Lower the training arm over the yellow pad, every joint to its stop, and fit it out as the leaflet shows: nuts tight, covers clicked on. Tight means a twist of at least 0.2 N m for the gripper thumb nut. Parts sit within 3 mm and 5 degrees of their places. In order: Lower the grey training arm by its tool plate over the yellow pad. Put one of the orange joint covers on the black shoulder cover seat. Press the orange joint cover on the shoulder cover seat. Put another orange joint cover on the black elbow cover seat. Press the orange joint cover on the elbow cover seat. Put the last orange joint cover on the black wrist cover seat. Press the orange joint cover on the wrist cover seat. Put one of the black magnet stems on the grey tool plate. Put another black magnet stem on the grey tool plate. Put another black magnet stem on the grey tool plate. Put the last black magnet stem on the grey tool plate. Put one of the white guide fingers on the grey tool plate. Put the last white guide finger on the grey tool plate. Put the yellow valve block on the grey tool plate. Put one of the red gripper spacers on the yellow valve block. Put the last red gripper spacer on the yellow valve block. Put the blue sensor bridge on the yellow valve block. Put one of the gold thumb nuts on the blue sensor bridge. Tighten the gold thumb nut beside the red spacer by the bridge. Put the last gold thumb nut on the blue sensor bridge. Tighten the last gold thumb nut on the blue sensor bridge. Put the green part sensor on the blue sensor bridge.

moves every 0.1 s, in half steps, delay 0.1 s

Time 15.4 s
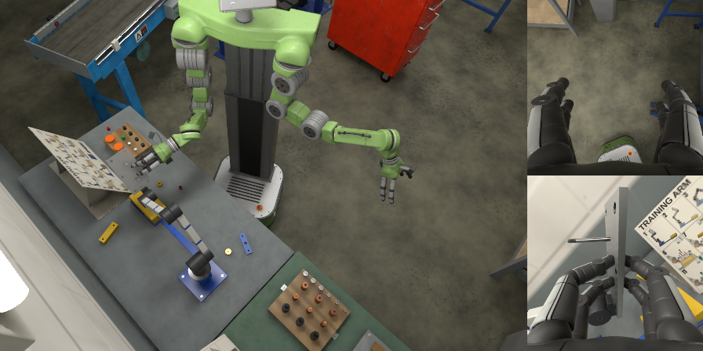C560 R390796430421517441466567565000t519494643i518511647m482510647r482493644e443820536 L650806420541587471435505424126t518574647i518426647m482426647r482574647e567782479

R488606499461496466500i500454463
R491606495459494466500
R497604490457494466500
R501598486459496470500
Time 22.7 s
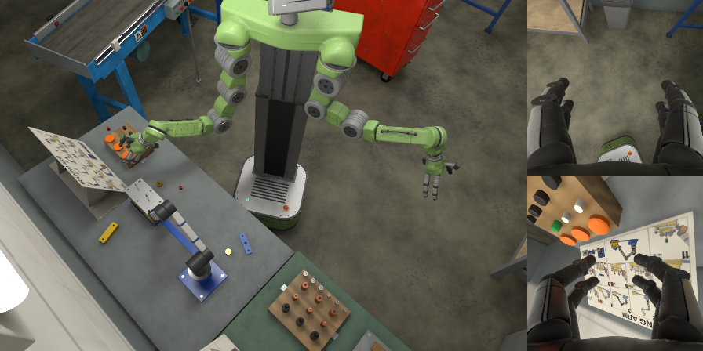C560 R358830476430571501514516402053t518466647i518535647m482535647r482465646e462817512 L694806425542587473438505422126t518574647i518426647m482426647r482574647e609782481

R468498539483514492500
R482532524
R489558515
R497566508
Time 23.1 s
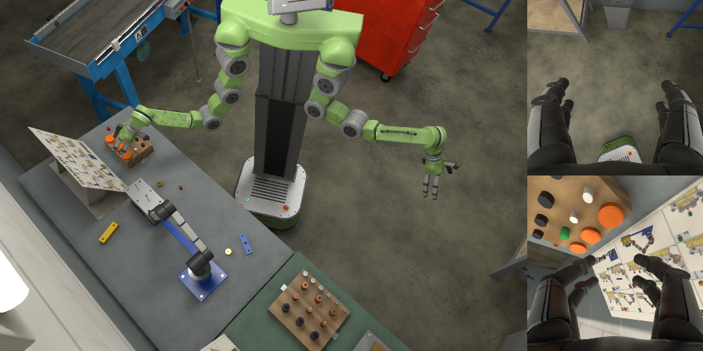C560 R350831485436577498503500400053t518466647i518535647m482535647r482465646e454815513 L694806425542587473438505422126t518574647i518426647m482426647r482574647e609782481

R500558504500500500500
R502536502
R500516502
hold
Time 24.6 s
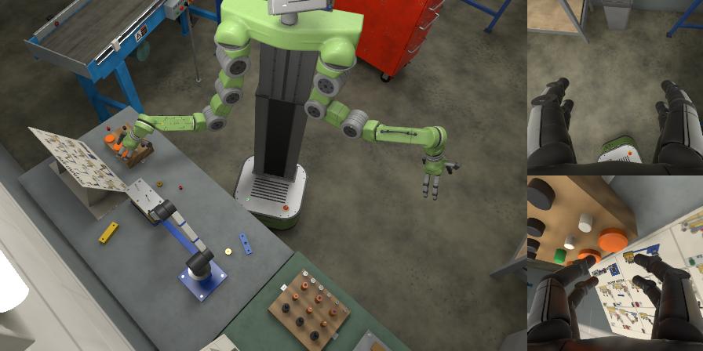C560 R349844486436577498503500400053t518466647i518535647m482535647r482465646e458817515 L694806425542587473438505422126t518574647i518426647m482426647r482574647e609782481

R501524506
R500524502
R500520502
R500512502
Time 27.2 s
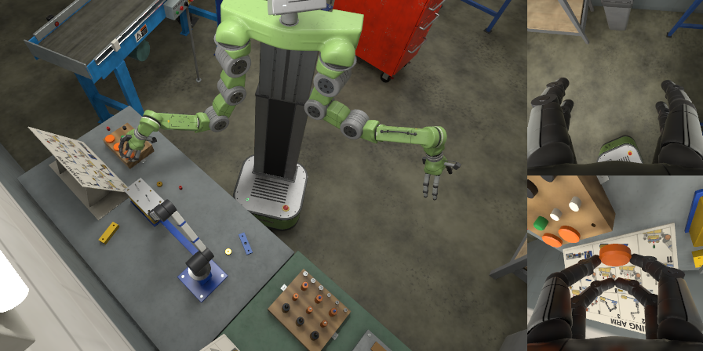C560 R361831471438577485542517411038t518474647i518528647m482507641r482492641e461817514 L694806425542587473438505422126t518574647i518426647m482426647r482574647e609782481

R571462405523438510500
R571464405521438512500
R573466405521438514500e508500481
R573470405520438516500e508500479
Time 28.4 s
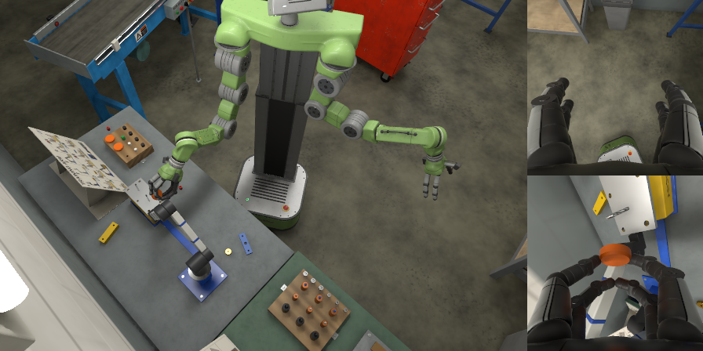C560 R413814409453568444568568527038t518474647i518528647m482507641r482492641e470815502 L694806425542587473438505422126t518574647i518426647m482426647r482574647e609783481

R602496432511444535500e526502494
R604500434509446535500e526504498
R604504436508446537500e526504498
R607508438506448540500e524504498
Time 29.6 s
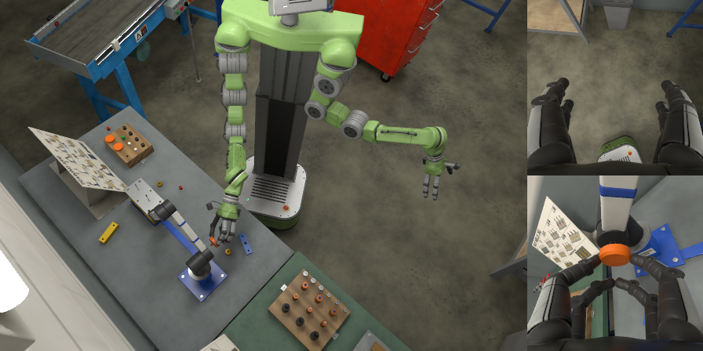C560 R473821366477549416449568553038t518474647i518528647m482507641r482492641e484814493 L694806425542587473438505422126t518574647i518426647m482426647r482574647e609783481

R493508489e497498492
R494502499e498500498
Re500500500
R496500502500500500500
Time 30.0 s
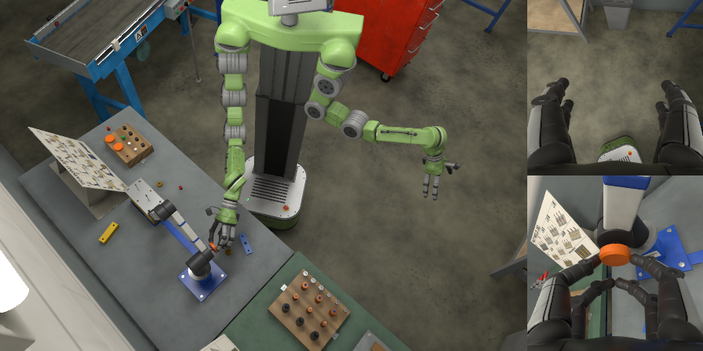C560 R472823362478548415447567552038t518474647i518528647m482507641r482492641e484813490 L694806425542587473438505422126t518574647i518426647m482426647r482574647e609783481

hold
hold
R498498504
R496496504498498500500
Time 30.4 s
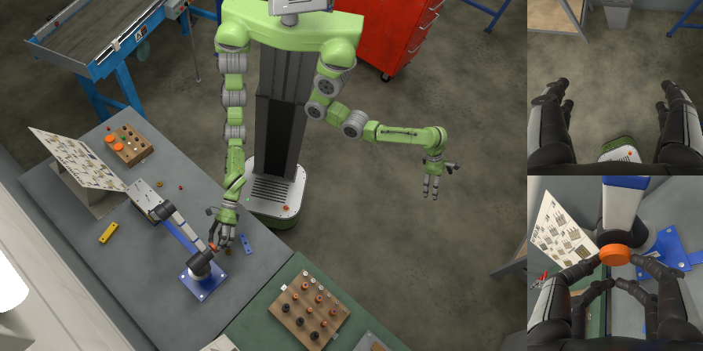C560 R472823362478548415446567552038t518474647i518528647m482507641r482492641e484813490 L694806425542587473438505422126t518574647i518426647m482426647r482574647e609783481

R494496501
R492498497
R489498493
R489500491
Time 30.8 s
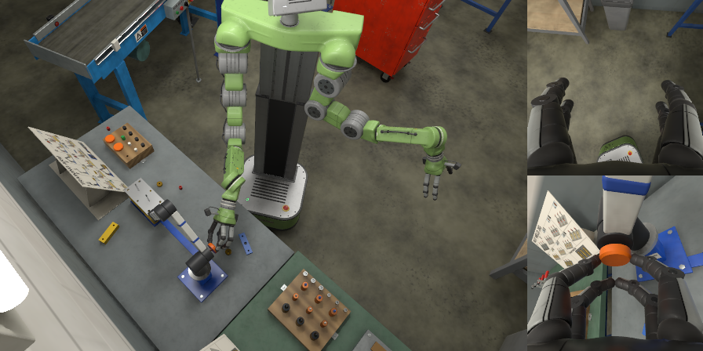C560 R471823362478547415446567551038t518474647i518528647m482507641r482492641e483813490 L694806425542587473438505422126t518574647i518426647m482426647r482574647e609783481

R489500493
R491498495 L498498502
hold
hold
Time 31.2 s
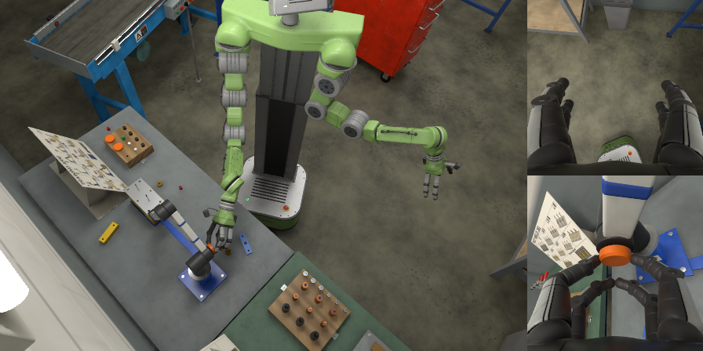C560 R470823361478547415446567551039t518474647i518528647m482507641r482492641e483813489 L694806425542587473438505422126t518574647i518426647m482426647r482574647e609783481

R491498495
R489498493
R487498491
R489500491
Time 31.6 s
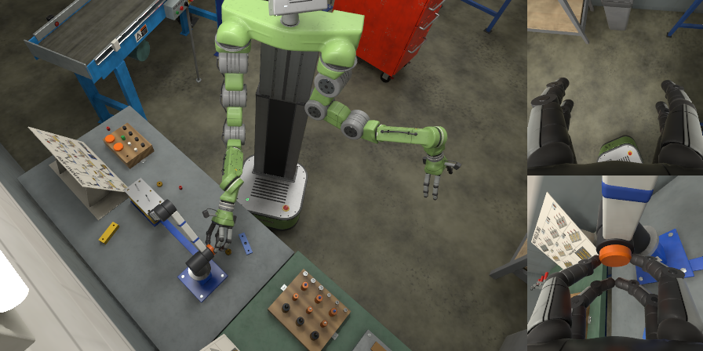C560 R469823360478547415446567551038t518474647i518528647m482507641r482492641e483813488 L694806425542587473438505422126t518574647i518426647m482426647r482574647e609783481

hold
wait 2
R494498497t500508498i499488497m500499500
R496498500t500501500i500499500m500499500r500501500
R498500502t500499500i500501500m500501500r500499500
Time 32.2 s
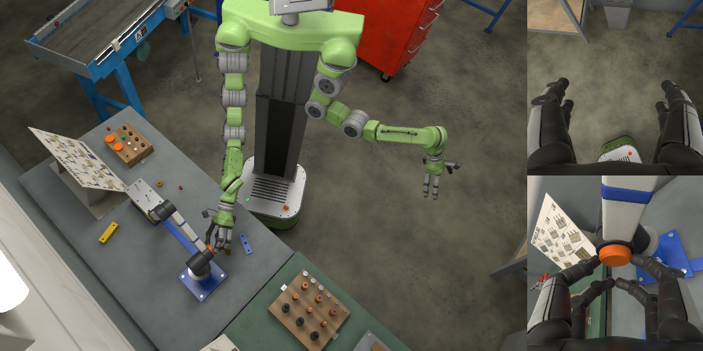C560 R469823360478547415446567551039t518473647i518528647m482507641r482492641e483812488 L694806425542587473438505422126t518574647i518426647m482426647r482574647e609783481

Rt500499500i500501500m500502500r500498500
Rt500498500i500502500m500503500r500497500
R500498504t500498500i500503500m500503500r500496500
Rt500492499i500508500m500517503r500483503
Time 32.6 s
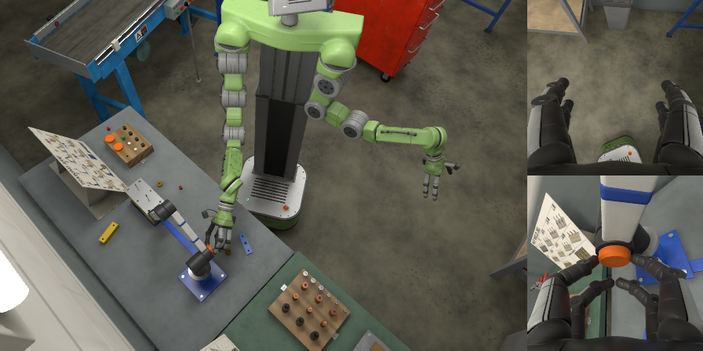C560 R469823360478547415446567551043t518471647i518530647m482508641r482491641e483812488 L694806425542587473438505422126t518574647i518426647m482426647r482574647e609783481

R505496506t501493500i500505500m500521505r500481505
R513494509t501497500i500502500m500519504r500482504
R521488510t501502500i500499500m500512502
R528476497t500502500m500506501r500494501
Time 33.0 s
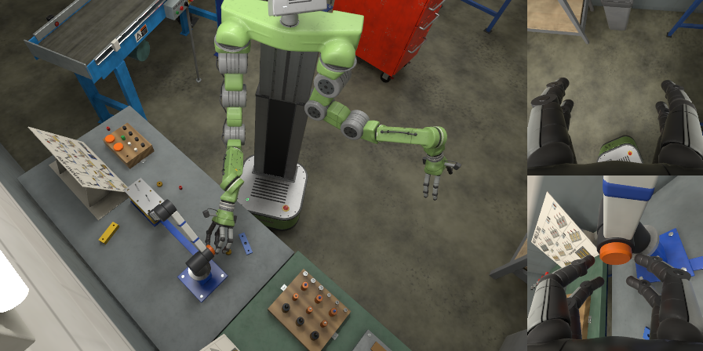C560 R470823360478547415446567551056t518464647i518536647m482525645r482475645e483813489 L694806425542587473438505422126t518574647i518426647m482426647r482574647e609783481

R529466483
R519474484i500499500m500502501
R503490492
R491498495
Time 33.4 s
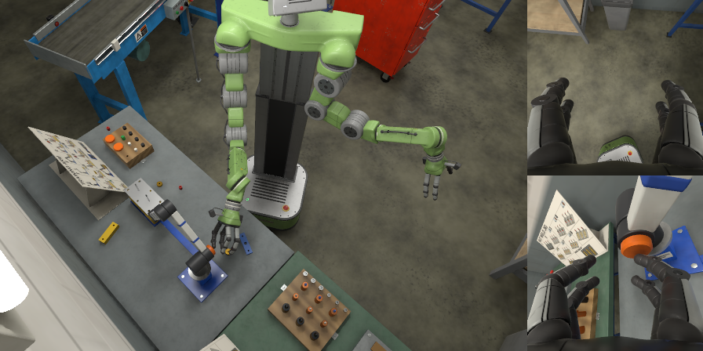C560 R476817358478547415446567551053t518466647i518535647m482533646r482467646e485811486 L694806425542587473438505422126t518574647i518426647m482426647r482574647e609783481

R487498493500500500500
R487498493
R487498493
hold
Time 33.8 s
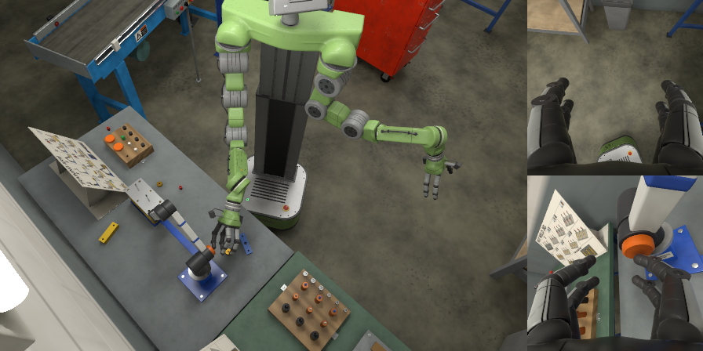C560 R476818358478548415446567552052t518466647i518534646m482534647r482467646e485810484 L695806425542587473438505422126t518574647i518426647m482426647r482574647e609783481

hold
hold
R496498500t500499500i500502502m500501500r500498500
R503494512
R509484533
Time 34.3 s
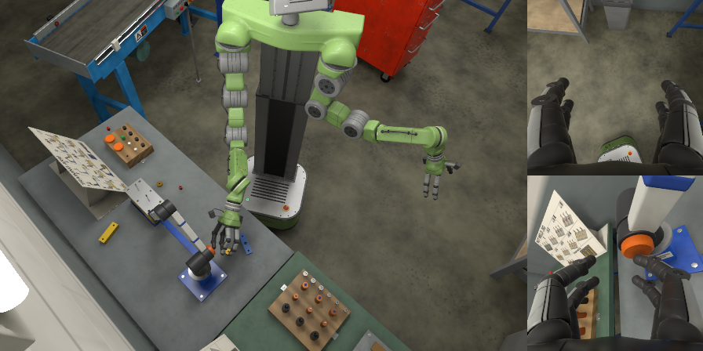C560 R476818358478548415447567552052t518466647i518534646m482534647r482467646e485810484 L694806425542587473438505422126t518574647i518426647m482426647r482574647e609783481

R513470557
R520454582i500500499
R522444602
R519440611
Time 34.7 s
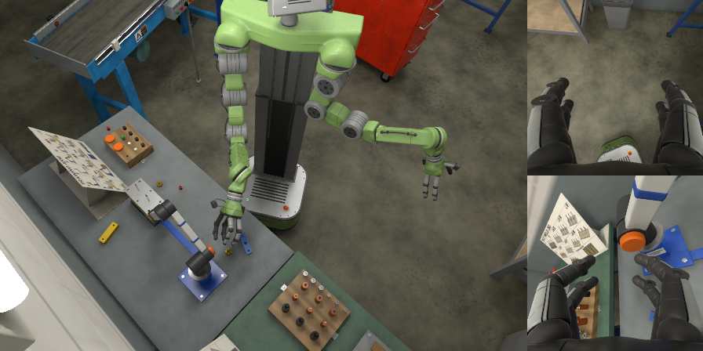C560 R478812368478547415446567551054t518465647i518535647m482535647r482465646e486813493 L694806425542587473438505422126t518574647i518426647m482426647r482574647e609783481

R512442609
R500448600
R488456589
R472470565502506498500
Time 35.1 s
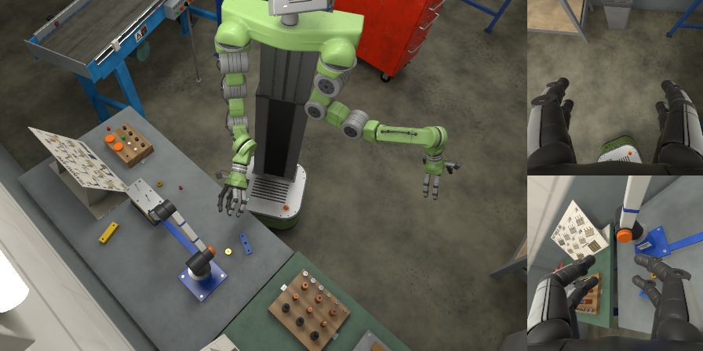C560 R481800391478547414446567550054t518465647i518535647m482535647r482465646e485816507 L694806425542587473438505422126t518574647i518426647m482426647r482574647e609783481

R456486540499514494500
R431502519499524486500
R412512504498534480500
R394518502496544476500
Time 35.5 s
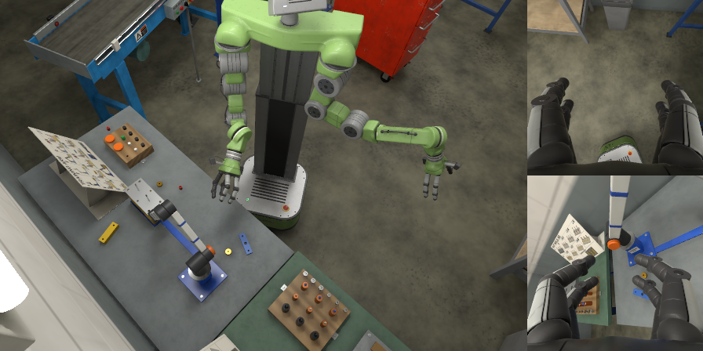C560 R472796401473548417455570555054t518465647i518535646m482535647r482465646e484816512 L694806425542587473438505422126t518574647i518426647m482426647r482574647e609783481

R384520509494548474500
R379520516491550473500
R380520524491552473500
R380522529490552475500
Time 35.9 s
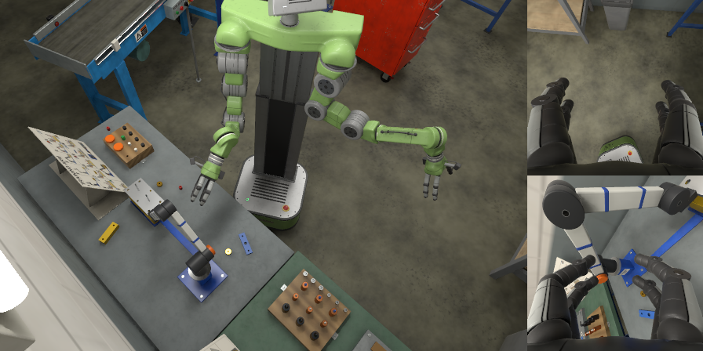C560 R448801402456551426489578561054t518465647i518535646m482535647r482465646e481816509 L694806425542587473438505422126t518574647i518426647m482426647r482574647e609783481

R383520535488550479500
R383520541488550479500
R386518547486552479500
R389520553486552479500
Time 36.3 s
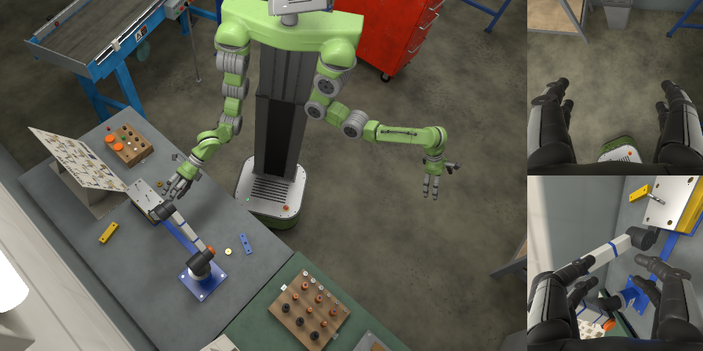C560 R425805408443555439521582554054t518465647i518535646m482535647r482465646e477816506 L694806425542587473438505422126t518574647i518426647m482426647r482574647e609783481

R391518559484552481500
R396518566484550483500
R398518570482550484500
R403518576483552486500
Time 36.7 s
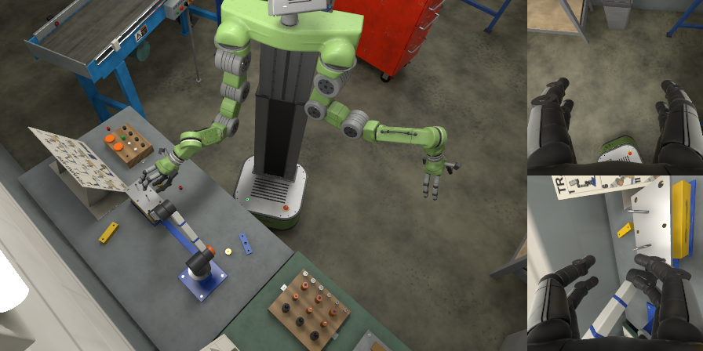C560 R398810422431559459552581528054t518465647i518535646m482535647r482465646e472815505 L694806425542587473438505422126t518574647i518426647m482426647r482574647e610783481

R405518579481552488500
R410518585481550490500
R414518589481550490500
R419516594481552490500
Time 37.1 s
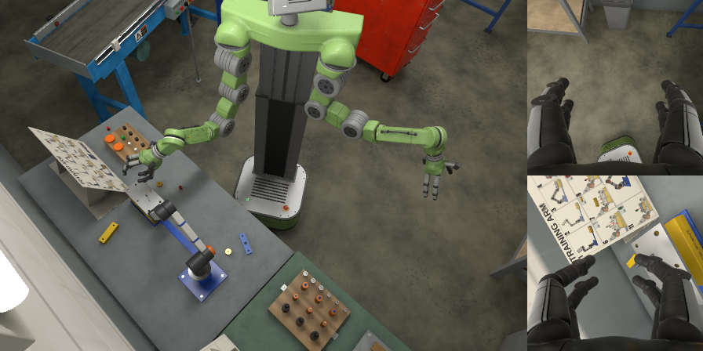C560 R380813436425561475564577498054t518465647i518535646m482535647r482465646e466815505 L694806425542587473438505422126t518574647i518426647m482426647r482574647e610783481

R425516598481552492500
R429516601479550494500
R434518605480550496500
R440514608482550496500
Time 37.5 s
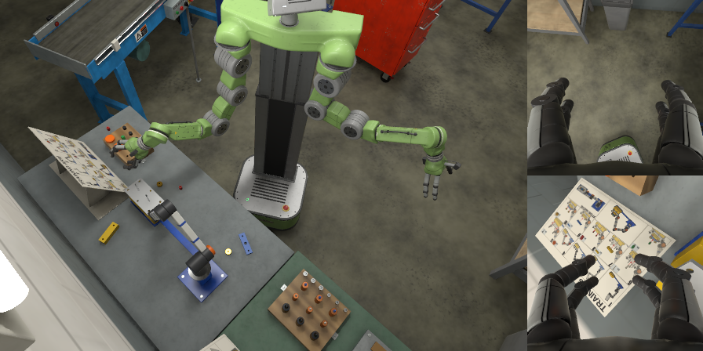C560 R361818460424565496561568459054t518465647i518535646m482535647r482465646e460814506 L694806425542587473438505422126t518574647i518426647m482426647r482574647e610783481

R446516610482552498500
R448518609478554500500
R450522607474556500500
R457524595470560501500
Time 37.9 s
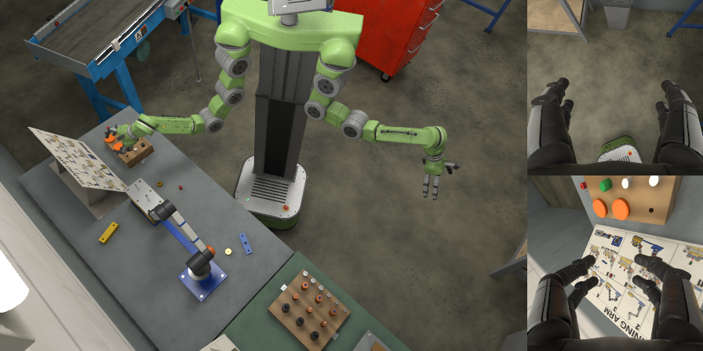C560 R349821484427567514540558429054t518465647i518535646m482535647r482465646e454813509 L694806425542587473438505422126t518574647i518426647m482426647r482574647e609783481

R465530574466562503500
R472536541458568506500
R477540512453574511500
R482540502449580515500
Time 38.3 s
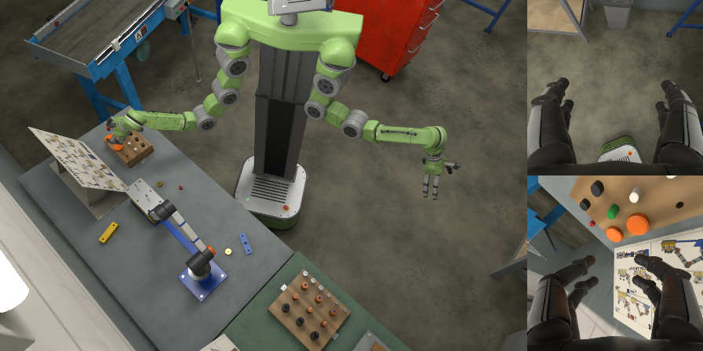C560 R341828500436572528499536407054t518465647i518535646m482535647r482465646e447811510 L694806425542587473438505422126t518574647i518426647m482426647r482574647e610783481

R486540501451578517500
R490552503467556511500
R496564504482528506500
R500562504492510503500
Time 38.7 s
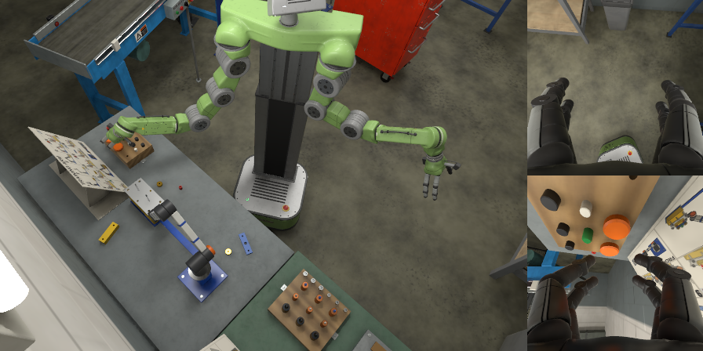C560 R338839500446576536448503415054t518465647i518535646m482535647r482465646e441808507 L694806425542587473438505422126t518574647i518426647m482426647r482574647e609783481

R500548502498502502500
R502530500
R502514500
hold
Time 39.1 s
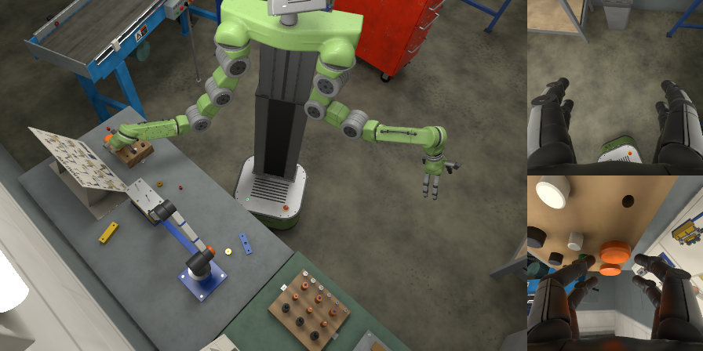C560 R337849500447577536444500417054t518465647i518535646m482535647r482465646e441809507 L694806425542587473438505422126t518574647i518426647m482426647r482574647e609783481

R500500502
hold
hold
R500500502t500506500i500495500m500494500r500505500
R498500502t500511500i500489500m500489500r500511500
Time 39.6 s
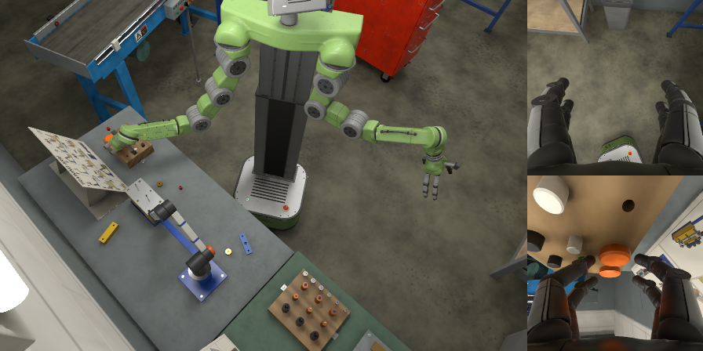C560 R337850500446576536444500417054t518465647i518535646m482535647r482465646e442809508 L694806425542587473438505422126t518574647i518426647m482426647r482574647e609783481

Rt500512500i500488500m500488500r500512500
Rt500512500i500488500m500487500r500512500
Rt500503499i500496499m500497499r500501500
R500500502t500508497i500488497m500493497r500506498
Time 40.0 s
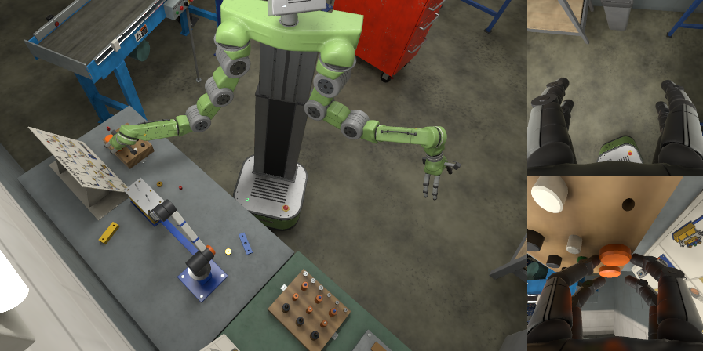C560 R337850500447576536444500417040t518473648i518529648m482521647r482478646e441809508 L694806425542587473438505422126t518574647i518426647m482426647r482574647e609783481

Rt500513495i500480493m500488494r500512495
Rt500515494i500478492m500485494r500515494
R500492502t500517495i500476493m500488496r500513496
R502478502500498500500r500506498
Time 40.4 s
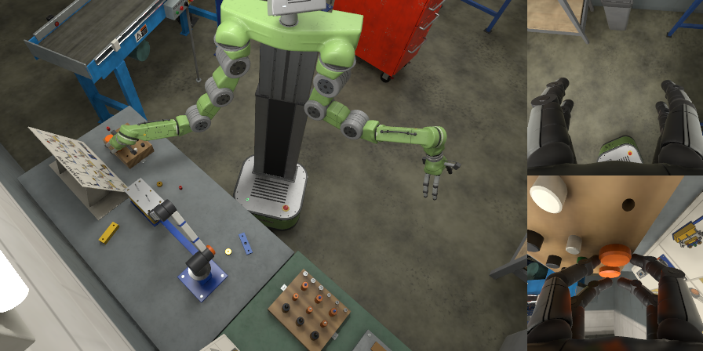C560 R337850500447577536444500417039t518473646i518528647m482508641r482490641e441809508 L694806425542587473438505422126t518574647i518426647m482426647r482574647e609783481

R506456497504486496500i500477493m500498500
R511436491509472491500
R531424471519450484500
R551420449528432479500
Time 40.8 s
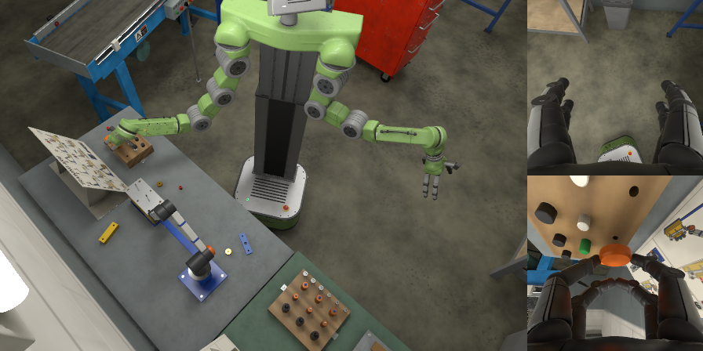C560 R339840498445577531458506409039t518474647i518529647m482506641r482492641e442809508 L694806425542587473438505422126t518574647i518426647m482426647r482574647e609783481

R564426434534422479500
R571432423534416481500
R575436421537414482500
R575436421537414486500
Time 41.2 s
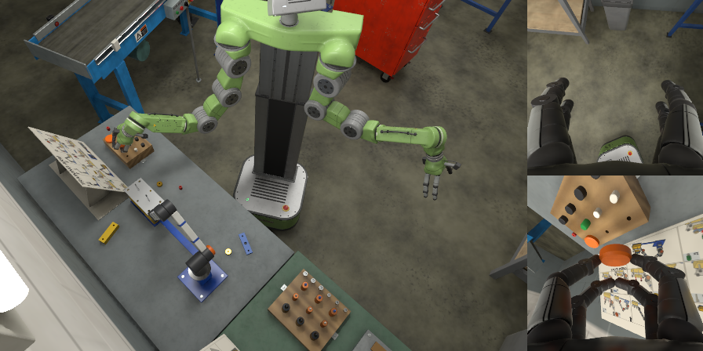C560 R353824483442579516517532407039t518474647i518529647m482506641r482492641e448810506 L694806425542587473438505422126t518574647i518426647m482426647r482574647e609783481

R573438419535416491500
R573440419535416493500
R572442417538414496500
R574444415536412501500
